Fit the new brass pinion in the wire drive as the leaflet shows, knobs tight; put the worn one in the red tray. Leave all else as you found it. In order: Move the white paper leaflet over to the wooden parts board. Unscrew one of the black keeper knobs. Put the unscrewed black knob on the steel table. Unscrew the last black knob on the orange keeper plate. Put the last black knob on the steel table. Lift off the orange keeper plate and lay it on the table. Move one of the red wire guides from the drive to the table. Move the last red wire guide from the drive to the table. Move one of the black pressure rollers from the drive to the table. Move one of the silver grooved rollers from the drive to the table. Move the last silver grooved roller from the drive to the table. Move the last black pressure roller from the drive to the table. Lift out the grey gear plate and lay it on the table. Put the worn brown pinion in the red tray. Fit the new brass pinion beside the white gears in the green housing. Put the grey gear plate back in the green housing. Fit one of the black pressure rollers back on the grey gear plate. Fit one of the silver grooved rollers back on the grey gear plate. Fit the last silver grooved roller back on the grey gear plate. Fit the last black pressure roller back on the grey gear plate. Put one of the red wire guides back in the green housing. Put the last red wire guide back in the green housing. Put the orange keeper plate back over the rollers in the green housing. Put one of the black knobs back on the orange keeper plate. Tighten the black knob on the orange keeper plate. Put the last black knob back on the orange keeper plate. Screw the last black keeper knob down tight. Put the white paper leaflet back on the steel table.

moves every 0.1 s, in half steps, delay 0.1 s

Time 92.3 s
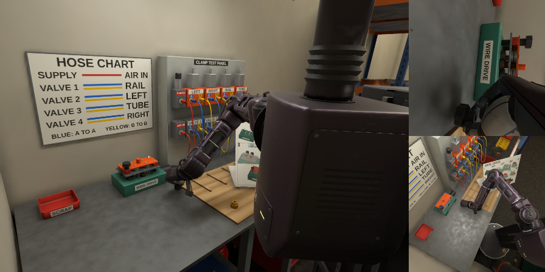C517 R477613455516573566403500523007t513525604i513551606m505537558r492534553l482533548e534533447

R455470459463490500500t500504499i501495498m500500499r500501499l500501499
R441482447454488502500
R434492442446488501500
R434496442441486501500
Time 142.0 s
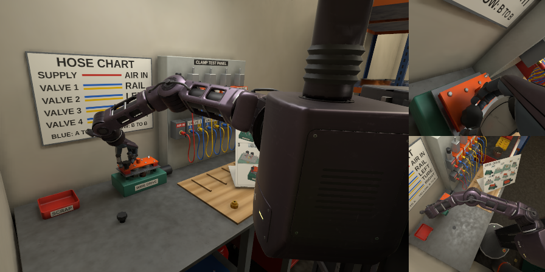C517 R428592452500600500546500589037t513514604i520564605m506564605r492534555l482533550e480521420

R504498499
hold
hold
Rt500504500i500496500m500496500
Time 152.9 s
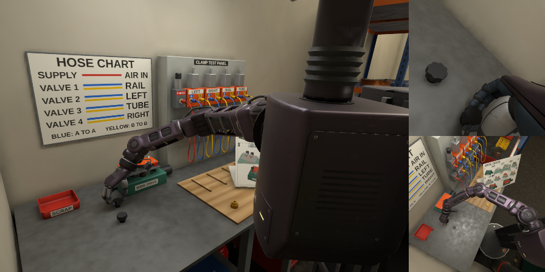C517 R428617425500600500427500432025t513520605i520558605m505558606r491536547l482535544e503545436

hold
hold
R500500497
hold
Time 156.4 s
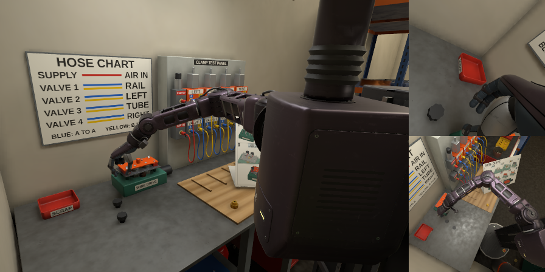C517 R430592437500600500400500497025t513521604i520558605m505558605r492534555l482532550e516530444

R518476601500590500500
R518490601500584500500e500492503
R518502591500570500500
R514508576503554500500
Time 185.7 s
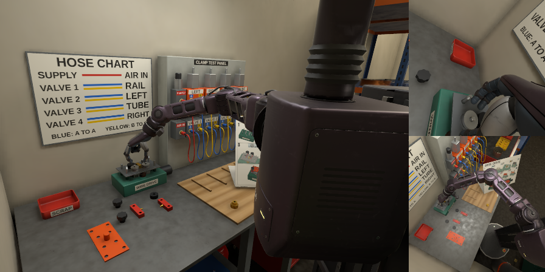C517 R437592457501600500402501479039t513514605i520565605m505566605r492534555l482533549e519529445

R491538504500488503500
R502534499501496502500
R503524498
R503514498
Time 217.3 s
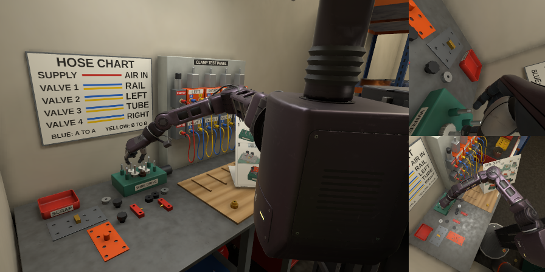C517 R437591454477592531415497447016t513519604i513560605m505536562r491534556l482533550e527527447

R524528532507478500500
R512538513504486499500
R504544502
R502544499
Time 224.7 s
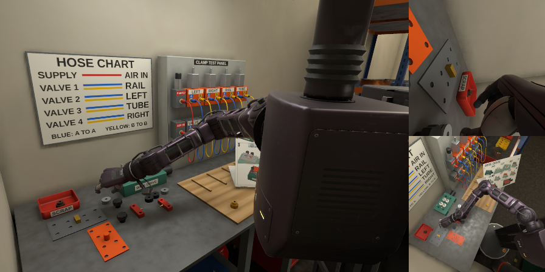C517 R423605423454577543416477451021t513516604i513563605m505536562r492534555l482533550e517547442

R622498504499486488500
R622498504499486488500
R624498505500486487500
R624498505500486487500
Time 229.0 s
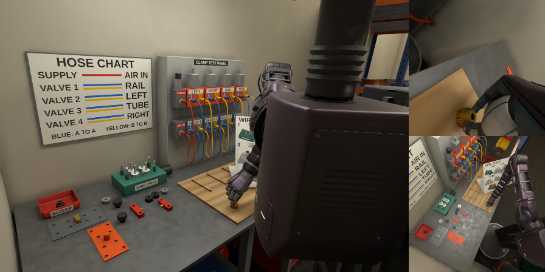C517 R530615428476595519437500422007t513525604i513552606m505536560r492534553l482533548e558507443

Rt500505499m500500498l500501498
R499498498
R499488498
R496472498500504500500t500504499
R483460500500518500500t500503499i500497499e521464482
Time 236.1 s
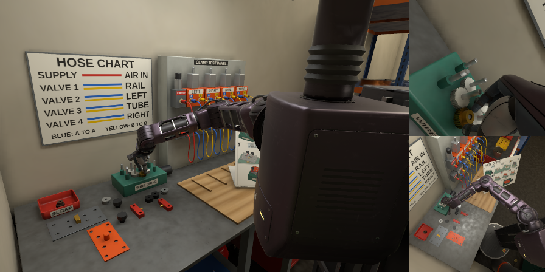C517 R441602461517597519430499571012t512521604i513555605m506538555r491535549l482535544e515540443

R502452499r500498503l500500502
R502466499r500499505l500498504
R500486497m500498504l500499503
Ri500501500
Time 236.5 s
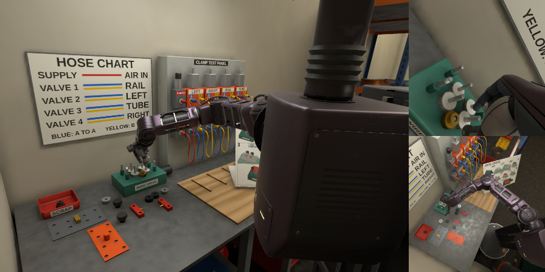C517 R441595461517597519429498571014t512521604i512558605m506537557r491534552l482534547e517537444

Rt501500500r500500502l501500501
Rm499500502l501500501
R500502497t500491500i500509500m499501501
R500506497t500491500r500500501l500500501
R498498494498500501500m500501501
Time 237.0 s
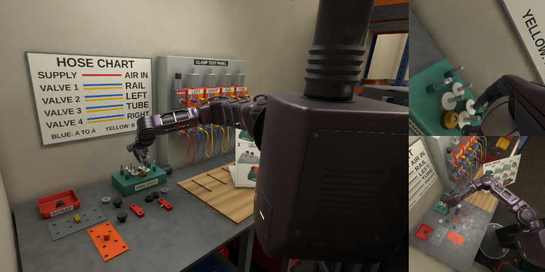C517 R441595461517597519430499571016t513519604i512560605m505535561r491534555l482533549e517537444

R494478485497500502500m500501501
R481466467498500504500
R465470443496500505500
R450484423494502505500e452502483
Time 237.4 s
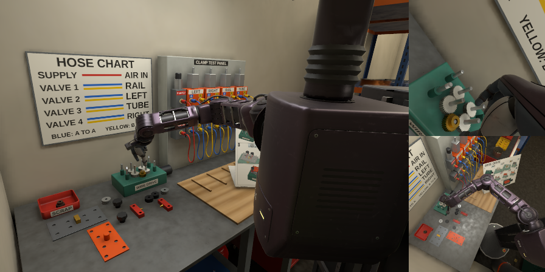C517 R440593459516597518430499571027t512512604i512567605m505536562r491534555l482533549e516537443

R440494410492502506500
R434504402493502508500e432504469
R435516399492502509500e424498462
R436526401492502509500e423488457
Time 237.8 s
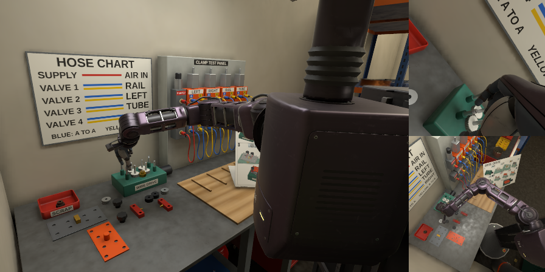C517 R428591441512599513430499572028t512512604i512568605m505537562r491534556l482533549e505538439

R437534402492502509500e424488452
R438538404492502509500e427494445
R440538405492502509500e430506440
R443540410492502509500e439520438
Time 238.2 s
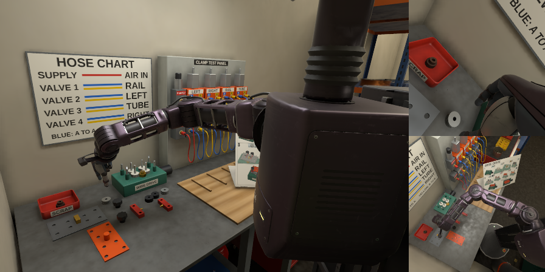C517 R415598422506600507432499573028t512512604i512568605m505537562r491534556l482533549e489536429

R452546421493502508500e450530440
R466550441495502506500
R479552461
R490546480497500502500
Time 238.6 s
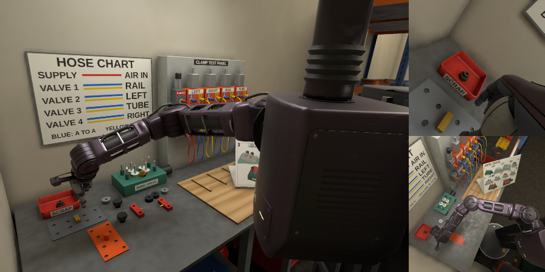C517 R405607407502600502433500574028t512512604i512568605m505537562r491534556l482533549e479541417

R497534492
R500520497
hold
hold
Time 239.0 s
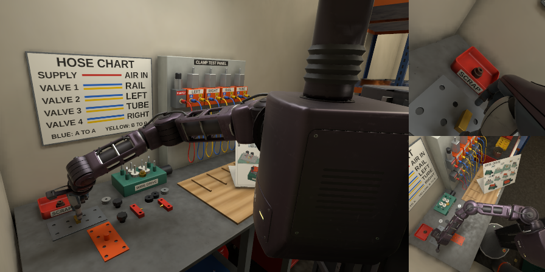C517 R404614404501600500433501574028t512512604i512568605m505537562r491534556l482533549e477546413

hold
R503506498500500503500t500506500i500495500
R503514498
R503518498i500495500
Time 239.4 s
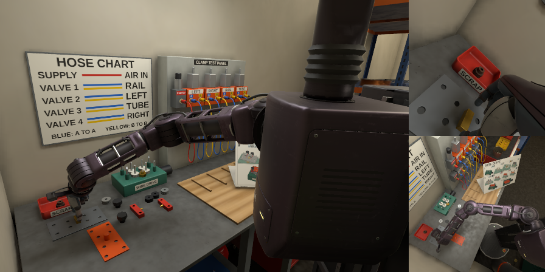C517 R404616404500600500433500574025t512514604i512566605m505537562r491534556l482533549e477546413

R502516499t500504500i500495500
R502510499t500503500i500495500
Rt500503500i500495500
Rt500499500i500495500
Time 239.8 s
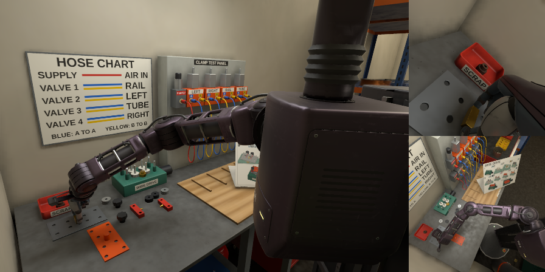C517 R404619404500600500433500574018t512518604i513560605m505536562r491534556l482533549e477548412

Ri500495500
Rt500503499i500496499
R502496499t501509499i501493498m500500498r500500498l501500499
R503486498t501510499i501492498m500500497l501500498
R500470497t501510499i501492498r500500497
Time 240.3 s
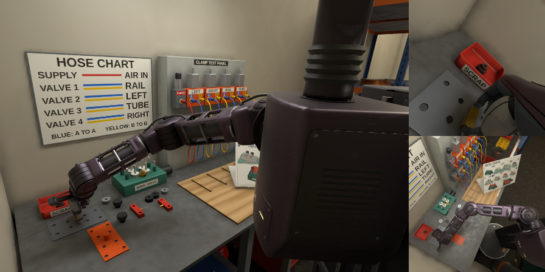C517 R404618404500600500433500574016t513518604i513557605m505537561r491534555l482533549e478548412

R502452499i501491498m500500497l500500498
R503440500m500500497r500500498l500500498
R510426513r500500498e510458530
R517420527e520452540
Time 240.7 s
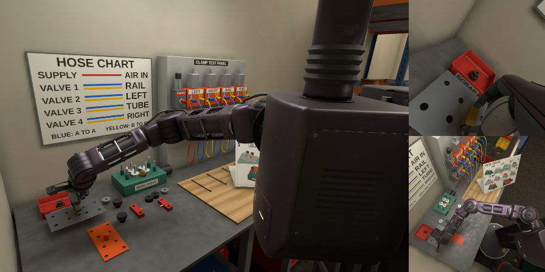C517 R404609404500600500433500574015t513519605i513557605m505537558r492534552l482533547e478544415

R528422551t500509498m500500497r500500498l500500498e533454551
R539430569
R545438581
R547444587500502500500m500501498r500501498l500501498
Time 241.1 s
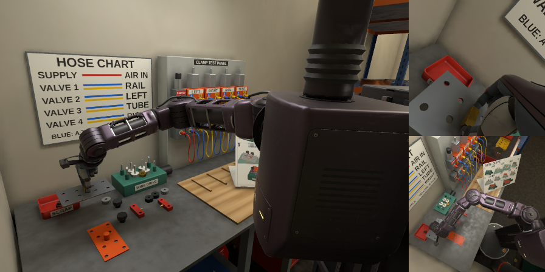C517 R410595415500600500433500574015t512519605i513557605m505537555r492533550l482533545e485536425

R548454591
R549466593
R552480596
R554490599r500501499l500501500
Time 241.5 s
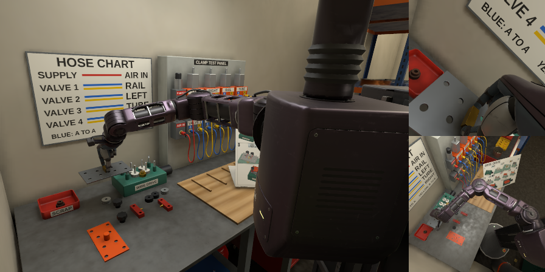C517 R419587434499600500433500575016t512519605i512557605m505538553r492534548l482534543e498531436

R554496599
R552496596
R547498587
R542500576
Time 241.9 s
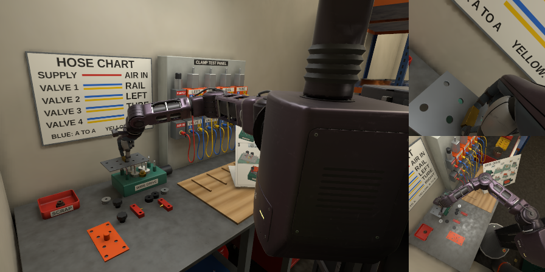C517 R429587454500600500433500575016t512519605i512557605m505538553r492535548l482535543e510531442

R535504561
R527508547500502500500
R516512528
R508514511
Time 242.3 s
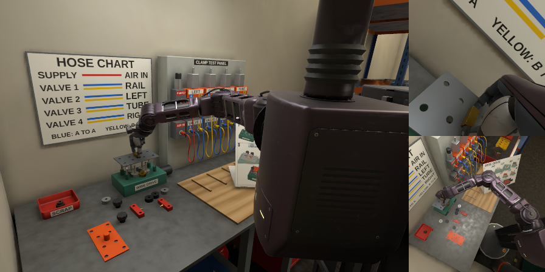C517 R435588466500600500434500575016t512519605i512557605m505538553r492535548l482535543e517531445

R504510502
hold
hold
hold
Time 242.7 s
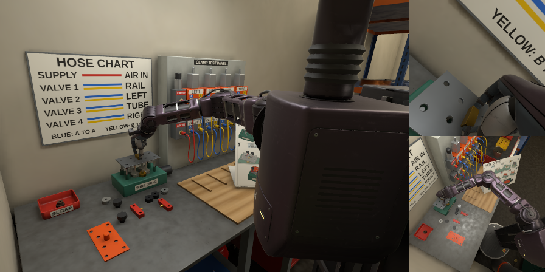C517 R436590467500600500434500575016t512519605i512557605m505538553r492535548l482535543e518531445

hold
hold
R499500496e493494500
R499504496
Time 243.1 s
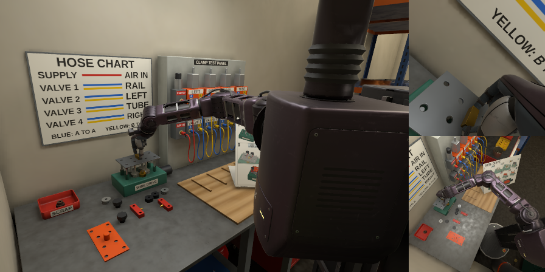C517 R436590467500600500434500575016t512519605i512557605m505538553r492535548l482535543e518531445

R500506497
R502508499
R502508499
R500508497
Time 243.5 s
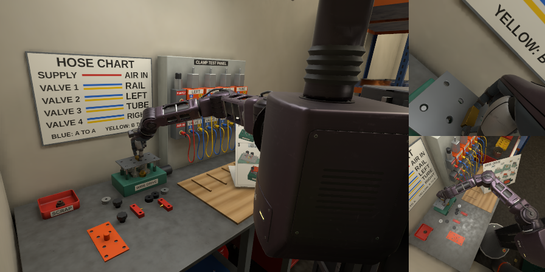C517 R435592467500600500434500575016t512519605i512557605m505538553r492535548l482535543e517531444

R500508497
R500510497
R503510498
R503508498
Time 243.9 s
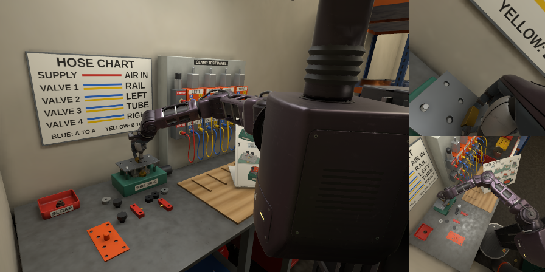C517 R435594467500600500434500575016t512519605i512557605m505538553r492535548l482535543e516531444

R502508496
R500508497
R500510497
R502508499
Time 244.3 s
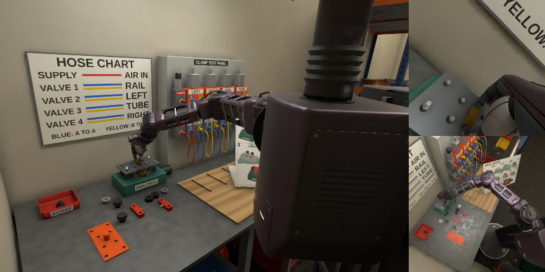C517 R435596467500600500434500575016t512519605i512557605m505538553r492535548l482535543e516532444

R502508499
R502508499
R500508497
R502508496
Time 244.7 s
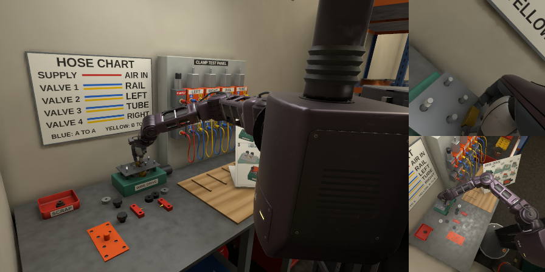C517 R435599467500600500434500575016t512519605i512557605m505538553r492535548l482535543e515533444

R502506496
hold
hold
R500500497500498500500t501507499i501493499r500501499
R500500497500496500500t500502500i500498500r500501500
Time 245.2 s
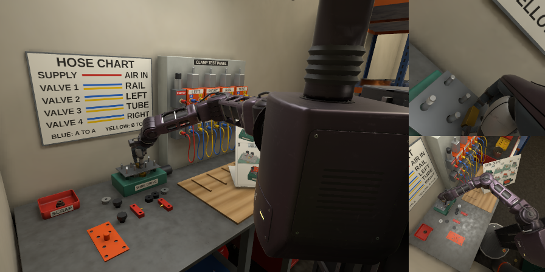C517 R435600467500600500434500575016t512519605i512557605m505538553r492535548l482535543e515533444

Rt500499500i500501500r500499500
R502498499t500497500i500503500r500499500
R502486499t500495500i500505500
R500472497t500494500i500506500m500499504r500499503l500499503
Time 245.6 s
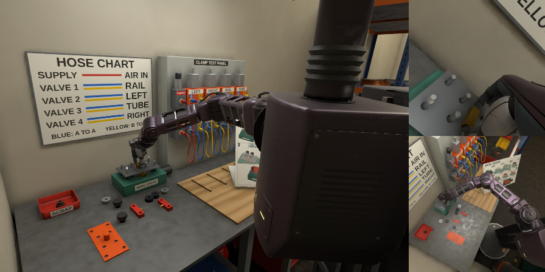C517 R435600467500600500433500574018t512518605i512559606m505538553r492535548l482535543e515533444

R500460497t500497500m500499506
R502458499m500499506r500501504l500499503
R502470499m500500505r500500505
Rm500500504l501498503
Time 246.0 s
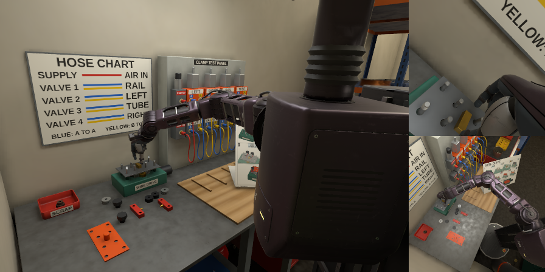C517 R435594467500600500433500574025t512513605i512565606m505536558r492534550l481534546e517532444

Rr500499503
hold
Rr500500501l500500502
Ri501501500m500500501l500500501
Rt500495501i502507501m500501510
Rt500486501i504516501m499510528
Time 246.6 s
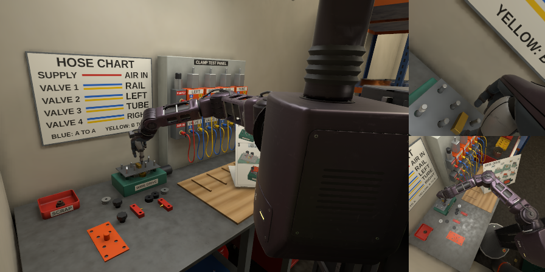C517 R435592467500600500433500574025t512513605i512565606m505536562r492534555l482533550e517531445

Rt501480499i505518500m499535540
Rt501481498i505517498m500547533
Ri504509497m501541517
Rm501526503
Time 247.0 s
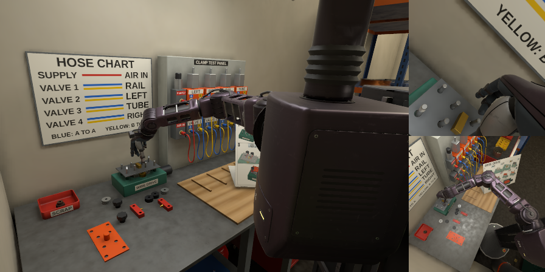C517 R435592467500600500433500574066t513496605i517584606m504563603r492534555l482532550e517531444

hold
hold
hold
R500504497t500516501i500490500m500489499
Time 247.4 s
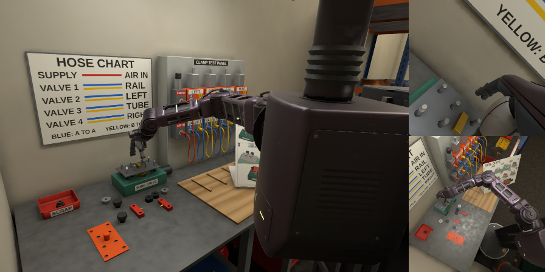C517 R435592467500600500433500574081t513490603i519586605m505589606r492534555l482532550e517531444

R502508496
R508498484t500514501m500489500
R516484471502498499500t500509500i501492499m500488500
R529480451i501497500m500495501
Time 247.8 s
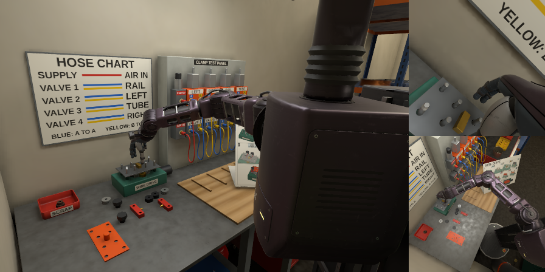C517 R436593466500600500433500574060t513505605i519576606m505579605r492534555l482532550e518531445

R540490433500496500500i500496500m500495500
R546508418i500499500m500499500
R550528410500494500500t500505500i500497500m500497500r500500499
R547550415499494498500t500501500i500499500m500499500r499500500
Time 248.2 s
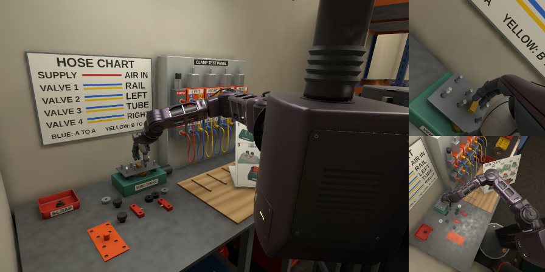C517 R441591457500600500431500573050t513509605i520572606m505572606r492534555l482532550e525530446

R541566427499494498500t500505499i500497500m500497499r500500499
R531574445t499498500i500499500m500498500r500500501
R520572460i500499500
R512564476500498500500
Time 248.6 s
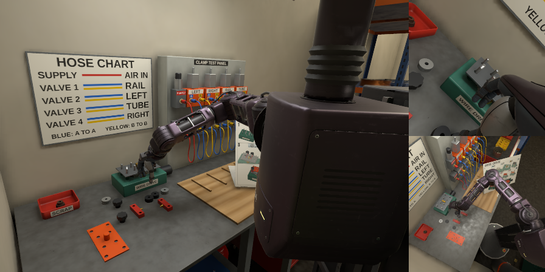C517 R451603440500600501429500570043t513513604i520569605m505569605r492534555l482532550e526533446

R508552487e482510496
R505538494500498500500
R502524496
R500512497
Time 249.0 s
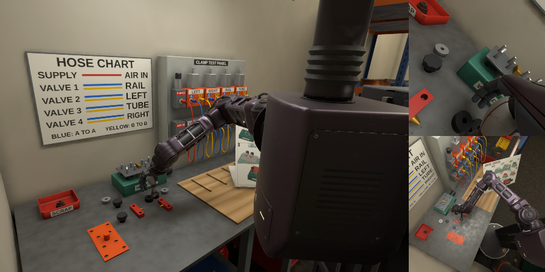C517 R452613437500600501428500569046t512510605i520569605m505568605r492534556l482532550e523535445

hold
hold
hold
R502508499t500504500i500495500m500495500
R502516499
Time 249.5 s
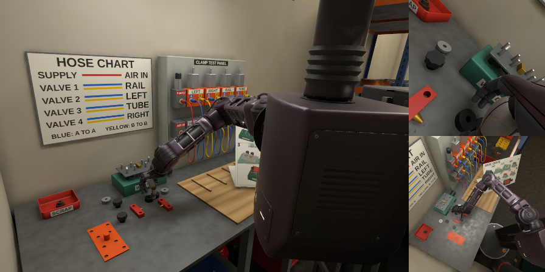C517 R452616437500600500428500569046t512510605i520569605m505568605r492534556l482532550e522536445

R500520500t500504500i500495500m500495500
R499516498t500505500i500495500m500495500
R500510497t500505500i500495500m500495500
Rt500505500i500494500m500495500
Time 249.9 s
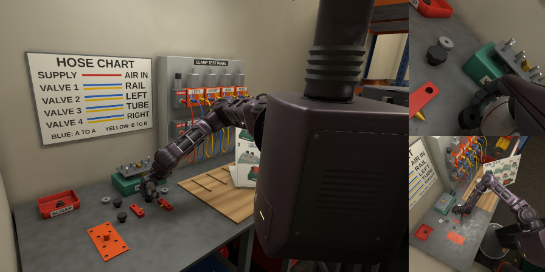C517 R452619437500600500428500569036t512514605i520563606m505563605r492534556l482532550e521537445

Rt500505500i500494500m500495500
Rt500505500i500494500m500495500
Rt500501500i500499500m501497500
R500496497t500506499i499498499m500498499r500500499
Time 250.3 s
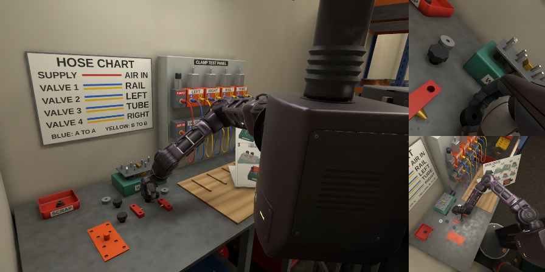C517 R452620437500600500428500569026t512519605i520557606m505557606r492534556l482532550e520538445

R500486497t501511497i499496498m500497498r500500497l500501498
R499472498t501513497i499494499m500496498l501500498
R500454500500506500500t501513497i499493499m500494498
R498440501500512500500r500500498l501501498
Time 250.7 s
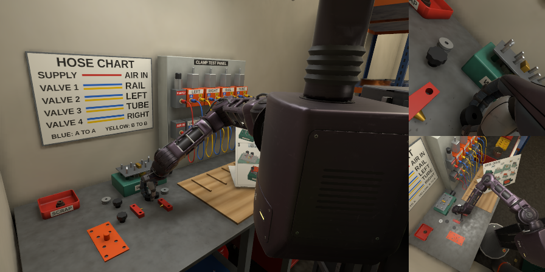C517 R452617437500600500428500569025t513520605i520557605m505558605r492534553l482533548e521537445

R490422510500522500500i499493498r500500498l500500498
R480412523500530500500r500500498
R464410539500538500500r500500498l500500498
R452420556500544500500
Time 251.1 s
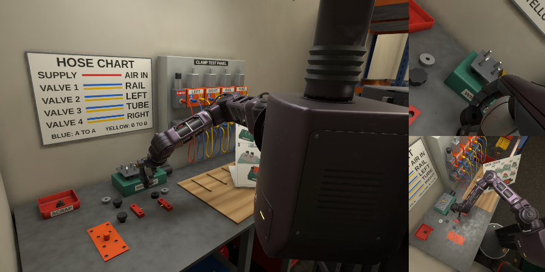C517 R450603440500600500438500578024t512520605i520557606m505557605r492534551l482533546e523533446

R440440567500546500500r500500498l500501498
R435460573500544500500e430492480
R436478572502538499500r500501498
R443492567503532500500
